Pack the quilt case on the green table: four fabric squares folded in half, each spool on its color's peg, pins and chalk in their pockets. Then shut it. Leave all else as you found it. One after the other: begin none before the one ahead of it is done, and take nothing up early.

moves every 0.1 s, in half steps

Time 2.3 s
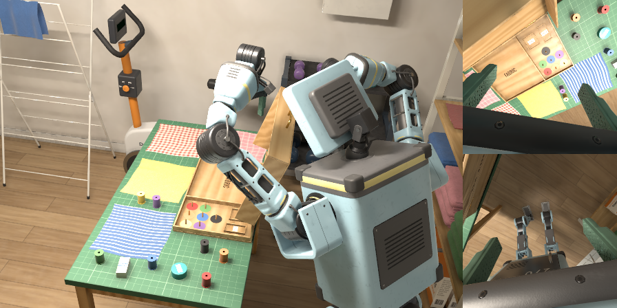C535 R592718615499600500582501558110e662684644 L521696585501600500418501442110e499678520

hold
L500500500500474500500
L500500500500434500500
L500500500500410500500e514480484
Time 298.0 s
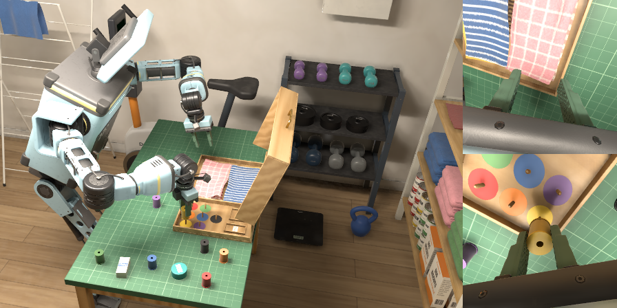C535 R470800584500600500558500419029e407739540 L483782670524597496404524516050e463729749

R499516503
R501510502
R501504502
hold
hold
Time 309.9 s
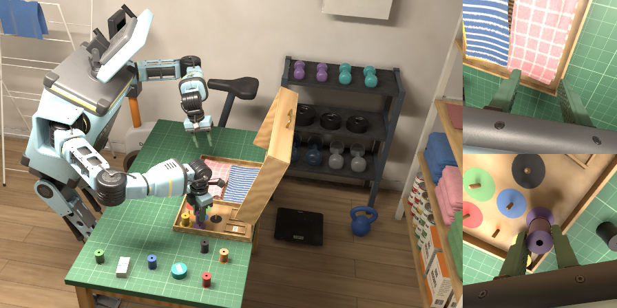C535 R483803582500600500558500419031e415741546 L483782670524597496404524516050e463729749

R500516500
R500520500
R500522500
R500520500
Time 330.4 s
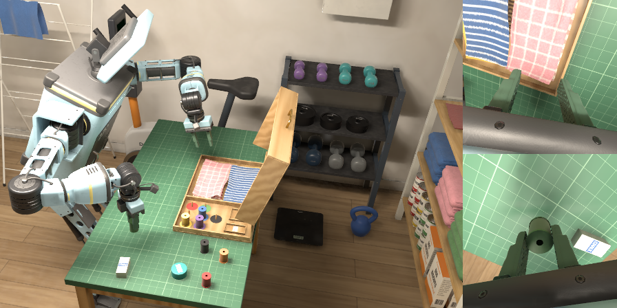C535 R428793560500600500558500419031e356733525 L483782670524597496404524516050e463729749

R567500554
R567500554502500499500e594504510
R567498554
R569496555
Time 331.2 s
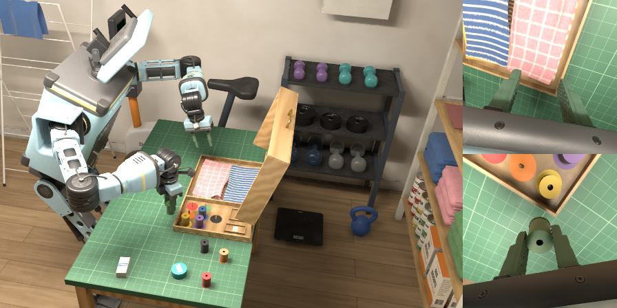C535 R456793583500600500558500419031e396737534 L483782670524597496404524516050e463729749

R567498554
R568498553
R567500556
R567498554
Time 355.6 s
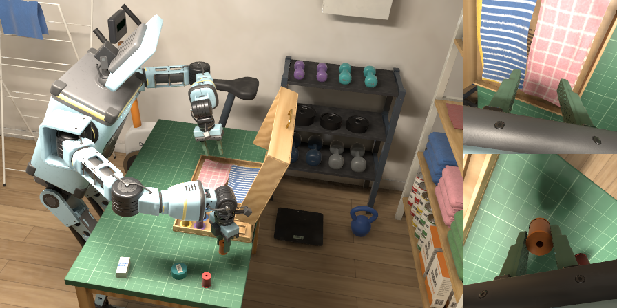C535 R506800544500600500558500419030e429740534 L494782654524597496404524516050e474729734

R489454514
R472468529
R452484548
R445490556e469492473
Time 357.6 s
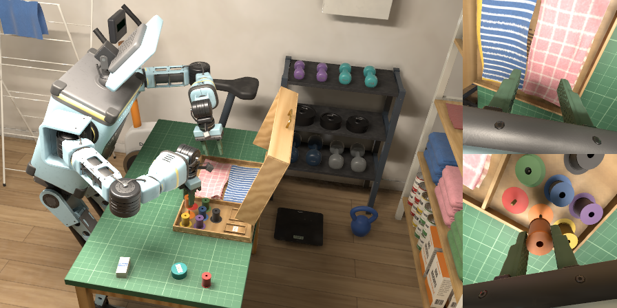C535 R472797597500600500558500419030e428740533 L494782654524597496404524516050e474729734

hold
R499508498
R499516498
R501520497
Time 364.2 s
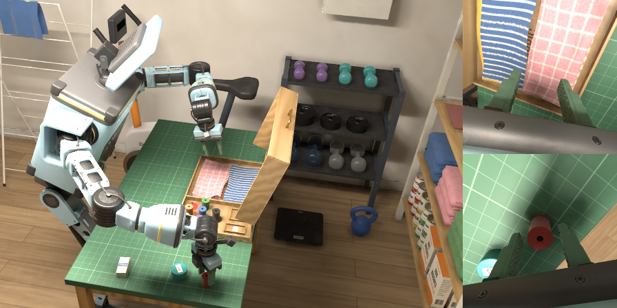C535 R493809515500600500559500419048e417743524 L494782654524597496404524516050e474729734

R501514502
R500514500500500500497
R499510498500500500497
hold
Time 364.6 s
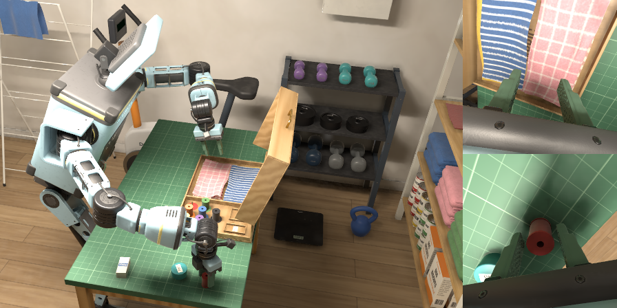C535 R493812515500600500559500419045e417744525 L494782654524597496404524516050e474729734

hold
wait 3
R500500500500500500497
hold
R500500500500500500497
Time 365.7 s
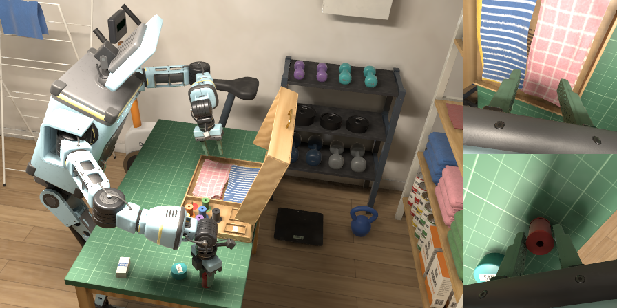C535 R493812515500600500559500419036e417744525 L494782654524597496404524516050e474729734

hold
R500500500500500500497
hold
R500500500500500500497
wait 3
R500486500
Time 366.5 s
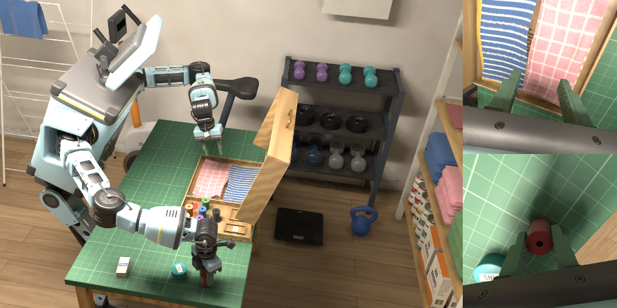C535 R493812515500600500559500419031e417744525 L494782654524597496404524516050e474729734

R500472500
R500466500
R499468503
R499462507
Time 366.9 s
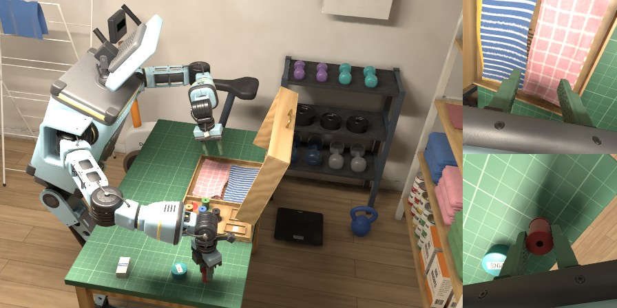C535 R493804516500600500559500419031e416741524 L494782654524597496404524516050e474729734

R499454512e495476494
R497452512e495474494
R495456518
R491472545
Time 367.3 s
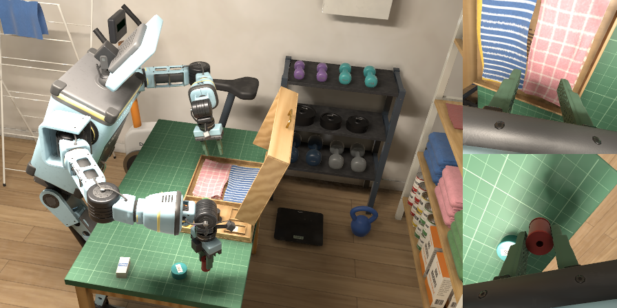C535 R492794519500600500558500419031e415737522 L494782654524597496404524516050e474729734

R484486572
R479494584
R477496585
R479496584
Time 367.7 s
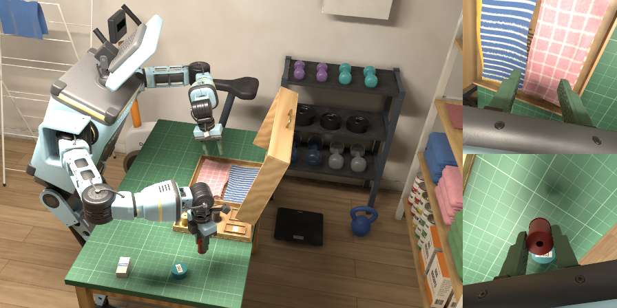C535 R488793538501600499558499419031e412736521 L494782654524597496404524516050e474729734

R480496583e503494501
R479496586e509492505
R480496583501500502500
R484498581
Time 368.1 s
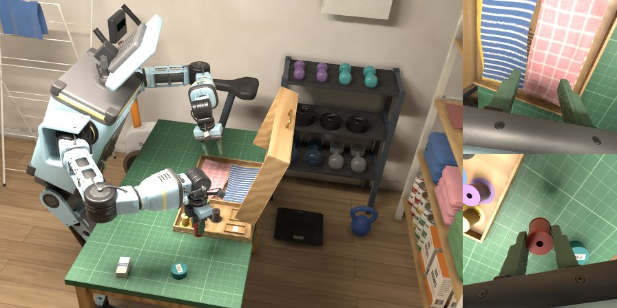C535 R483792556500600499558499419031e413736521 L494782654524597496404524516050e474729734

R487500578
R487500573
R486500576
R486500576e530498521
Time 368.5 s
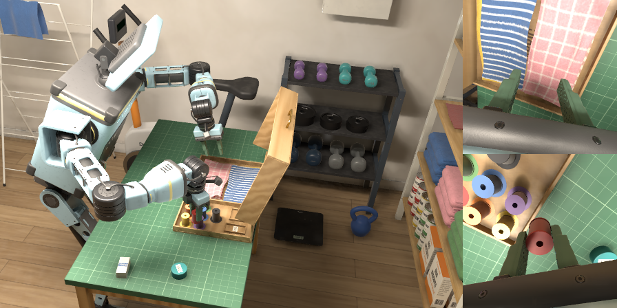C535 R481792573500600499558499419031e418737525 L494782654524597496404524516050e474729734

R488500575503500501500e530496521
R488498575
R488500575
R488500575
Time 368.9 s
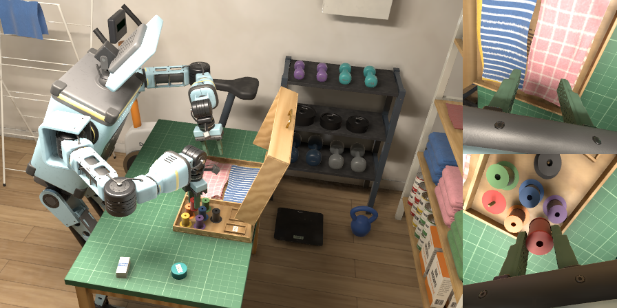C535 R478792589500600500558500419031e425737530 L494782654524597496404524516050e474729734

R487500573
R486500576
R488502571
R490510552e526500530
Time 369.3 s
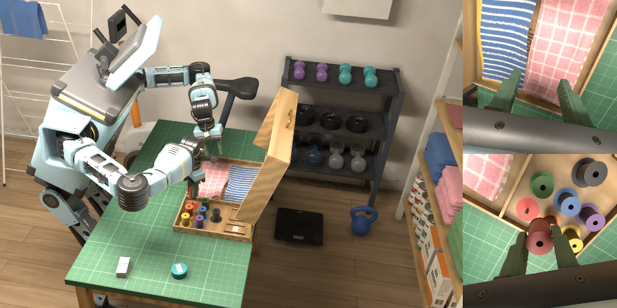C535 R475793605500600500558500419031e433738538 L494782655524597496404524516050e474729734

R493518532
R495522522
R496524520
R499514512
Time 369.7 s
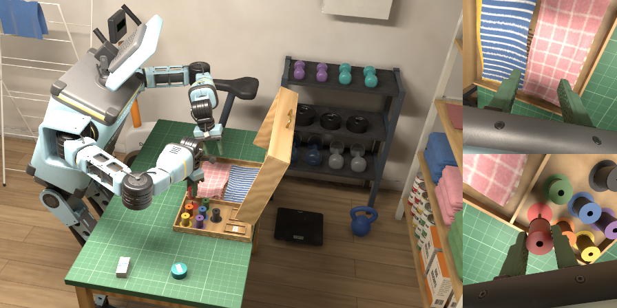C535 R474797610500600500558500419031e436740542 L494782654524597496404524516050e474729734

hold
hold
hold
R500508500
R499516498
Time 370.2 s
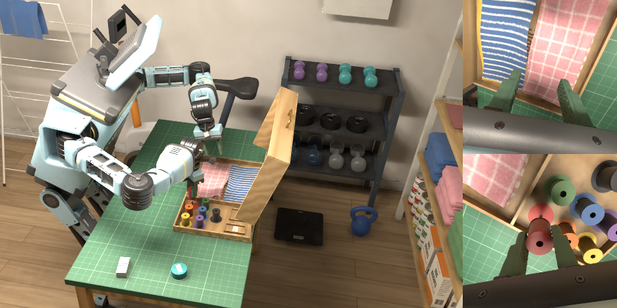C535 R474799610500600500558500419031e436740542 L494782654524597496404524516050e474729734

R501520497
R501518497
R499512498
hold
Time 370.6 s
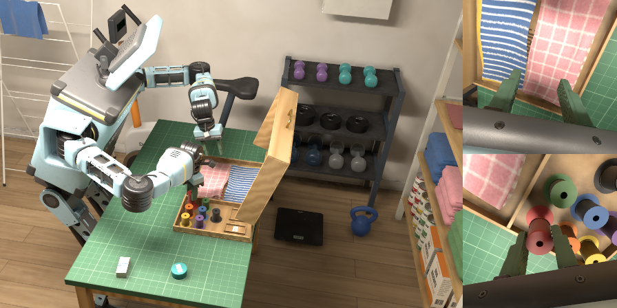C535 R474802609500600500558500419031e436742542 L494782654524597496404524516050e474729734

R500500500
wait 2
R501504502
R503510501
R502512499
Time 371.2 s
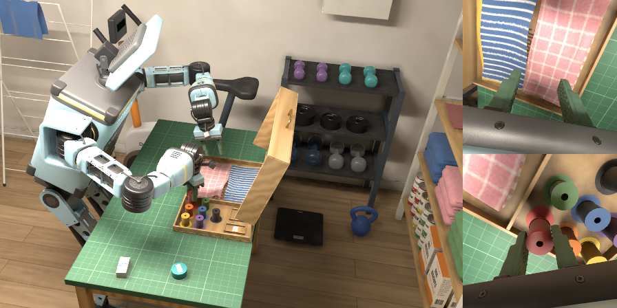C535 R474803610500600500558500419031e436743542 L494782654524597496404524516050e474729734

R500512500
R500516500
R500520500
R500520500
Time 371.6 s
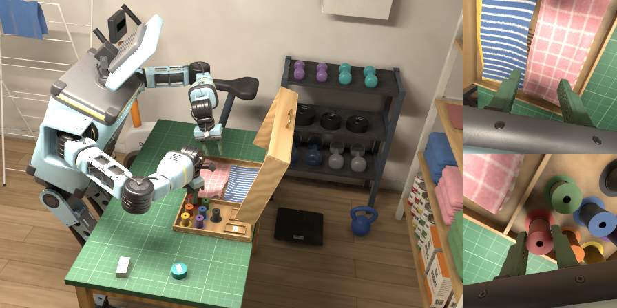C535 R474807610500600500558500419031e436745542 L494782654524597496404524516050e474729734

R500520500
hold
hold
R500500500
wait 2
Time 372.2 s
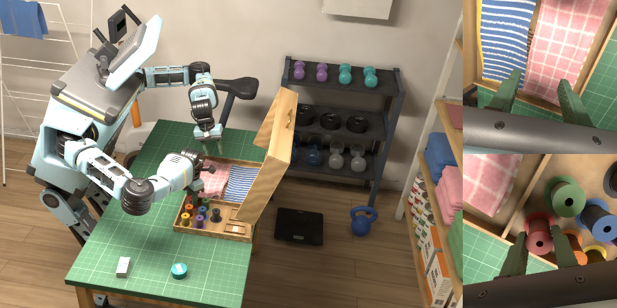C535 R474809610500600500558500419031e436746542 L494782654524597496404524516050e474729734

hold
R500500500500500500512
hold
hold
hold
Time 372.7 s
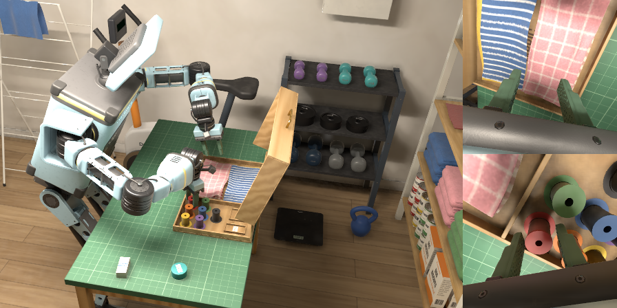C535 R474809610500600500558500419043e436746542 L494782654524597496404524516050e474729734

R500496500
R500478500
R500460500500500500503
R500450500
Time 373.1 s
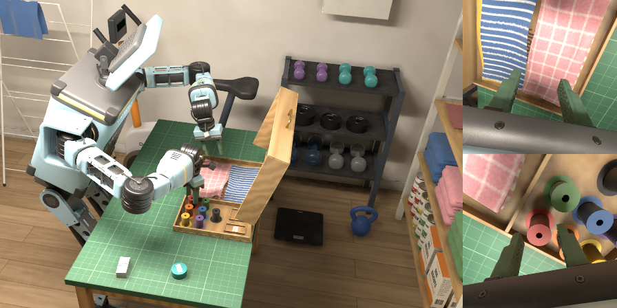C535 R474803610501600500558500419046e436744542 L494782654524597496404524516050e474729734

R499454498e504472498
R500472500
hold
hold
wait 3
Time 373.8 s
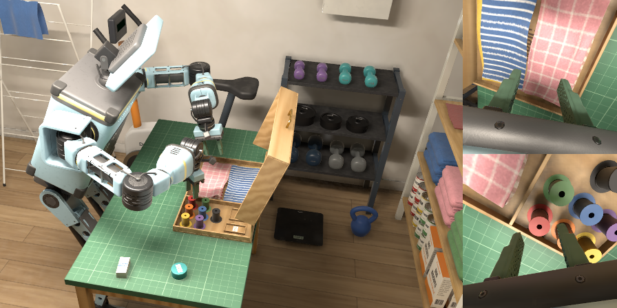C535 R474798610500600500558500419046e436740542 L494782654524597496404524516050e474729734

R500490482500506500505
R499482462500510500510
R500478453500512500500
R501480453500512500503
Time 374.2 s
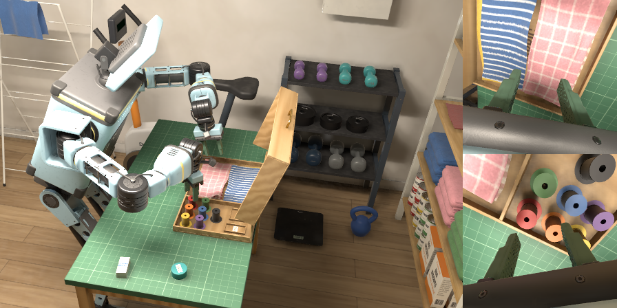C535 R474795603500600500553500415056e433739537 L494782654524597496404524516050e474729734

R500486436500518500500
R496494415499524498504
R496498404500526496500e436490447
R497500403500526496503
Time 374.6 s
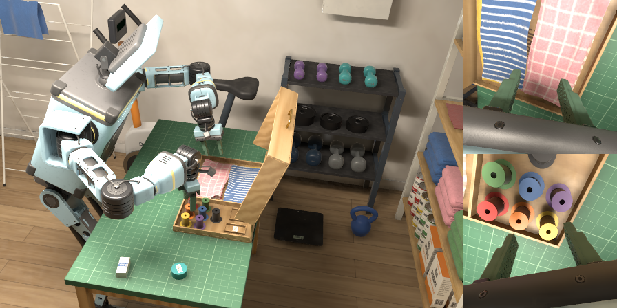C535 R474793586502600500539499408063e422737527 L494782654524597496404524516050e474729734

R498498405500526496500
R496500406501526497503
R496498406501526497500
R495498407500526496504
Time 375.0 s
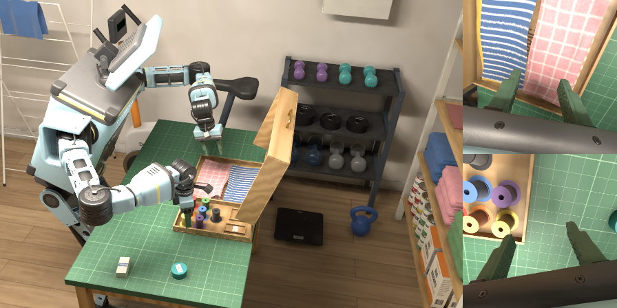C535 R473793567504600500522499402069e408737519 L494782654524597496404524516050e474729734

R496498406498526496500
R497498403498526496503e450490480
R498498405500526496500e454486483
R496498406500526496500e455496486
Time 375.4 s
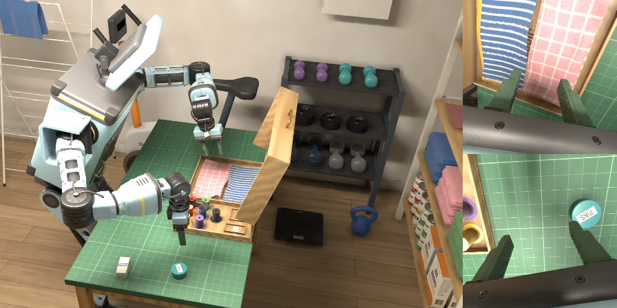C535 R472792546507600499502499400076e396735514 L494782654524597496404524516050e474729734

R495508422501520497500e469502491
R493518436501514497504
R494524443499512498500
R495518449499510498500
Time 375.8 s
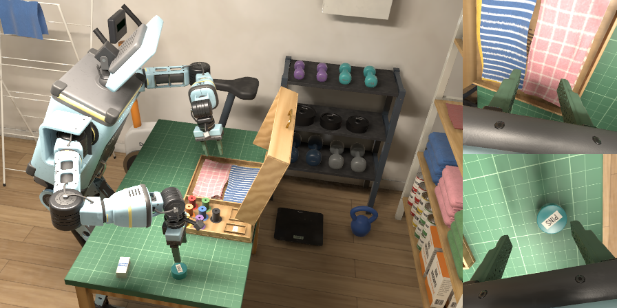C535 R471795529510600498487500401080e390736512 L494782654524597496404524516050e474729734

R496514469499506498500
hold
R500500500500500500500
hold
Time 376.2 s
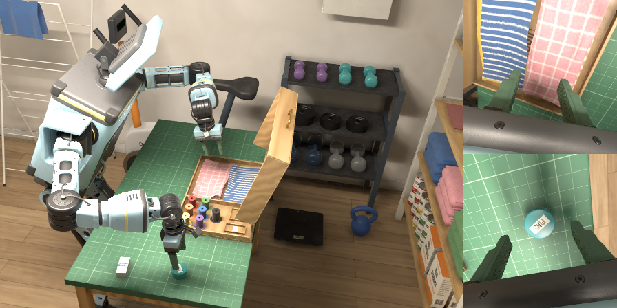C535 R470797524510599498484500401080e388736512 L494782655524597496404524516050e474729734

R500504500500500500497
R499522503
R497540504
R497550504500500500497
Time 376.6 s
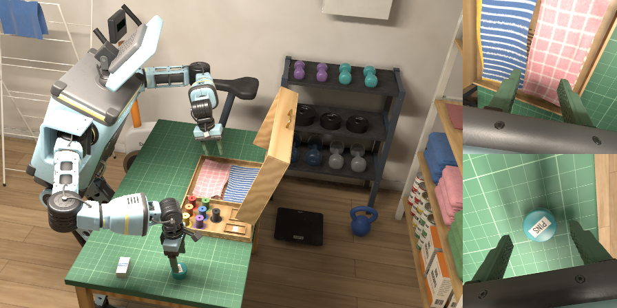C535 R470803525510599498484500401074e388737512 L494782654524597496404524516050e474729734

R499550503
R498542501
R497532499500500500497
R500526500
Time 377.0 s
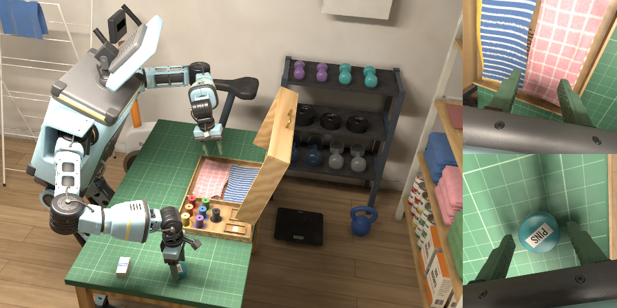C535 R469812525510599498484500401071e389740512 L494782654524597496404524516050e474729734

R500524500
R500514500
hold
hold
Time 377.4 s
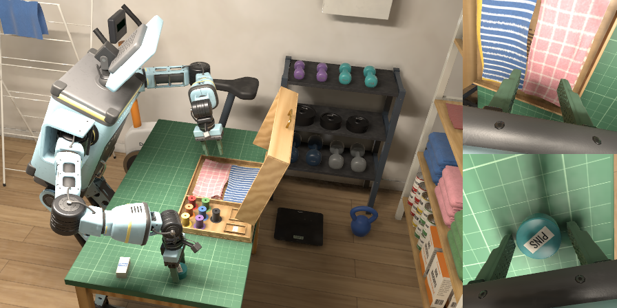C535 R470814525510599498484500401071e390741513 L494782654524597496404524516050e474729734

R500500500500500500497
hold
R500500500500500500497
hold
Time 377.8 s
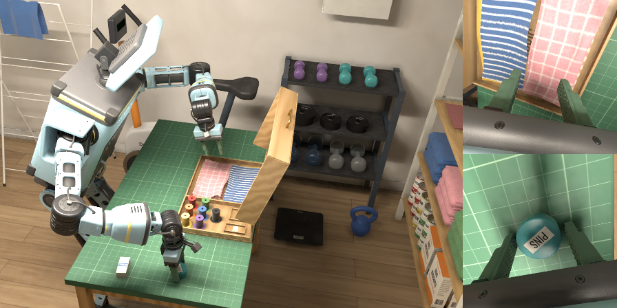C535 R470814525510599498484500401065e390741513 L494782654524597496404524516050e474729734

R500500500500500500497
hold
R500500500500500500497
hold
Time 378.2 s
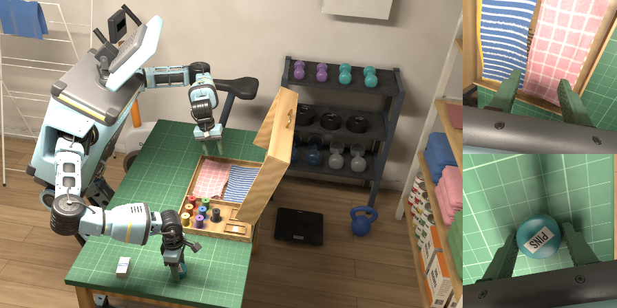C535 R470814525510599498484500401059e390741513 L494782654524597496404524516050e474729734

R500500500500500500497
hold
R500500500500500500497
hold
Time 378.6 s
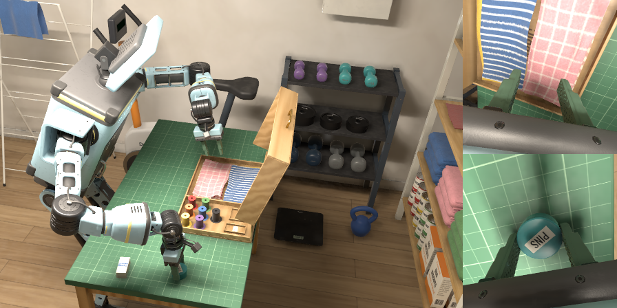C535 R470814525510599498484500401053e390741513 L494782654524597496404524516050e474729734

R500500500500500500497
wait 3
R500486500
R498472501
R498466501
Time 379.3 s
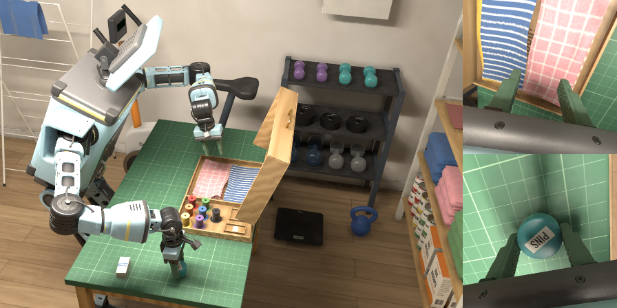C535 R469811525510599498484500401053e389740512 L494782654524597496404524516050e474729734

R502464504
R512458516e510484502
R522454532
R528450540
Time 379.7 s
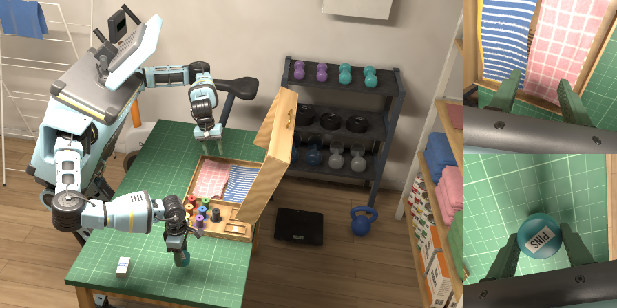C535 R473801530510599498484500401053e391737513 L494782654524597496404524516050e474729734

R530454543
R535468559
R539490576
R543498584
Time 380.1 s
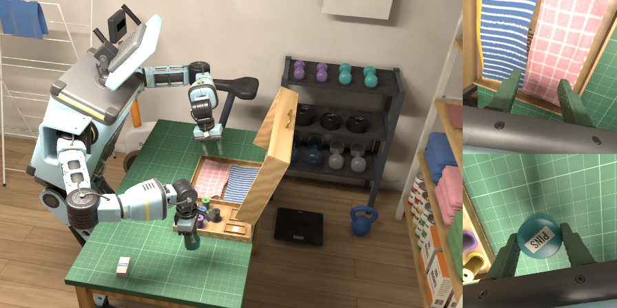C535 R481796544510599498484499401053e401737516 L494782654524597496404524516050e474729734

R546498585e569502531
R546498585e568496534
R544498585502500499500
R543496584
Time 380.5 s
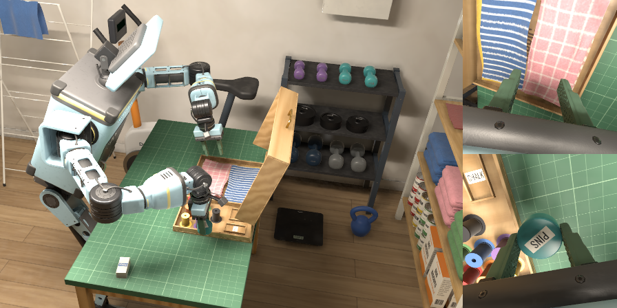C535 R491795563510599498484500401053e416738523 L494782654524597496404524516050e474729734

R543496584
R541500580
R537502576e555500549
R534502575e551498551
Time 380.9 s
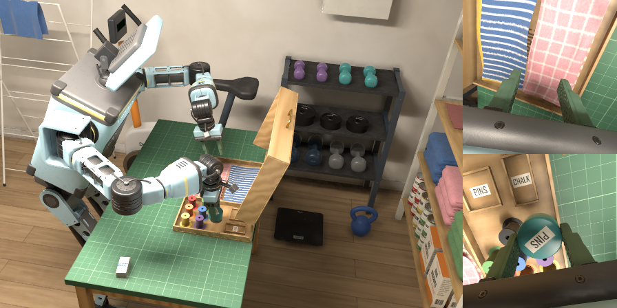C535 R498795578510599498484500401053e429739534 L494782654524597496404524516050e474729734

R534502575e549500554
R534502575e549502559
R534504570e544504559
R541508547e536504551
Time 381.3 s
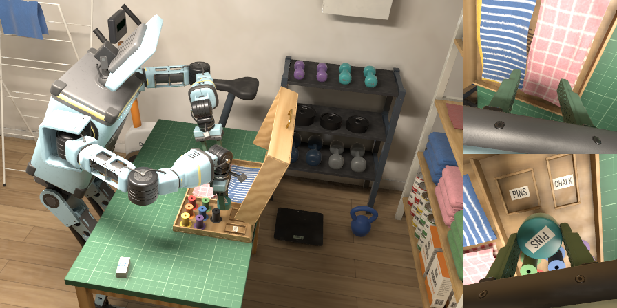C535 R507796596510599498484499401053e440739547 L494782655524597496404524516050e474729734

R546510522
R548514512
R546512511
R532516507500500500500
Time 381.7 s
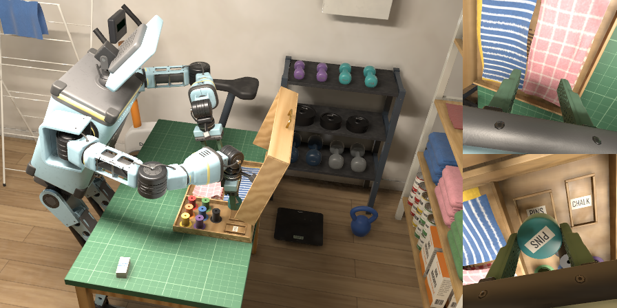C535 R516798598510599498484500401053e446740557 L494782654524597496404524516050e474729734

R519518502
R513520498
R511518499
hold
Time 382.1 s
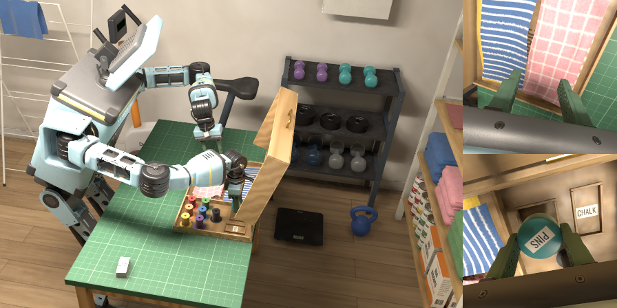C535 R520803599510599498484500401053e447742560 L494782654524597496404524516050e474729734

R503502501
hold
hold
R500512500
R502522499
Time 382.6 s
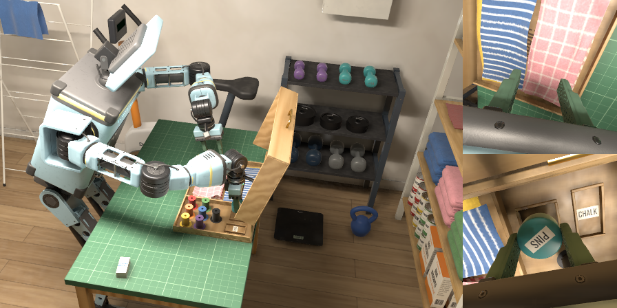C535 R520803598511599498484500401053e447743561 L494782654524597496404524516050e474729734

R502528499
R502524499
R500514500
R500504500
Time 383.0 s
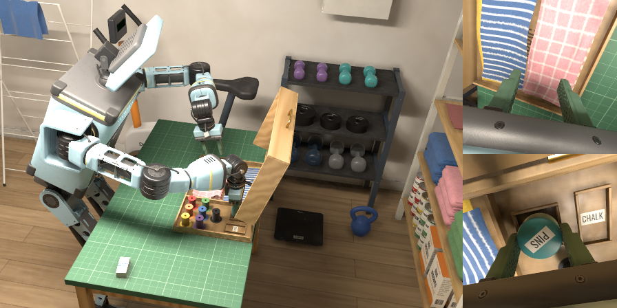C535 R521808598510599498484500401053e447746562 L494782654524597496404524516050e474729734

hold
hold
R500504500
R500508500
R500510500
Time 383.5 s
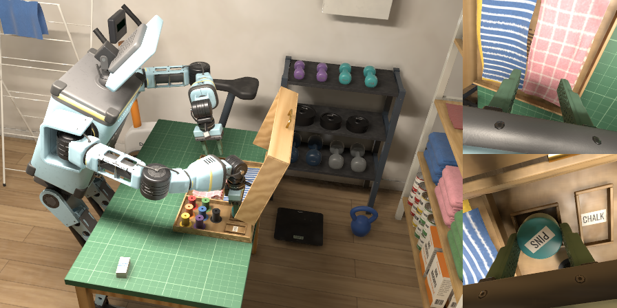C535 R521809598510599498484500401053e447746562 L494782654524597496404524516050e474729734

R501510502
R501510502
R500510500
hold
